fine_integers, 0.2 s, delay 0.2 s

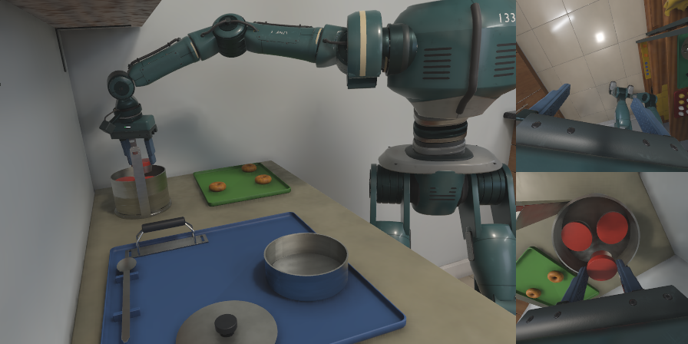R 113 -793 129, -21 -2 -98, 5 -100 0, 51. L 380 374 241, 0 0 -100, 0 -100 0, 110. Base. Camera 1015 -265 388, -93 -21 -30, -20 98 -7
11347,-79334,12883,31121,800,-3389,5108,38024,37352,24117,31412,14,1,11000,0,0,0

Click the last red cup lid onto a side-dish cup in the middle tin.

11413,-79352,9190,31106,798,-3381,3912,38021,37349,24118,31413,14,1,11000,7,4,1
